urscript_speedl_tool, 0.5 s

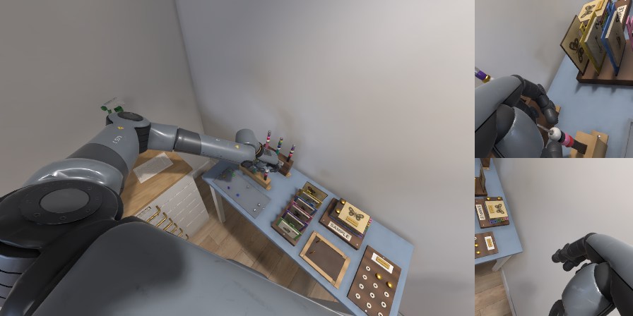R 708 197 -139, 1 96 -28, 13 28 95, 96, tips 17 -13 122, 29 106 123, 6 107 125, -18 107 121. L 135 635 410, 0 100 1, -99 0 -13, 10, tips 17 -27 107, 26 -64 109, 6 -44 68, -13 -41 60. Base. Head 22 53. Camera 1559, 0 80 60, 100 0 0

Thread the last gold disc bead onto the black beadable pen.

speedl(in_tool([0.000, 0.000, 0.000, 0.00, 0.00, 0.00]), a=5) # right
rq_move(0) # right
set_thumb([0.000, 0.000, 0.000]) # right
set_index([0.000, 0.000, 0.000]) # right
set_middle([0.000, 0.000, 0.000]) # right
set_ring([0.000, 0.000, 0.000]) # right
speedl(in_tool([-0.004, 0.013, -0.084, 0.00, 0.00, 0.07]), a=5) # left
rq_move(226) # left
set_thumb([0.000, 0.000, 0.000]) # left
set_index([0.000, 0.000, 0.000]) # left
set_middle([0.000, 0.000, 0.008]) # left
set_ring([0.000, 0.000, 0.007]) # left
set_base([0.000, 0.000, 0.000])
set_head([0.00, 0.00])
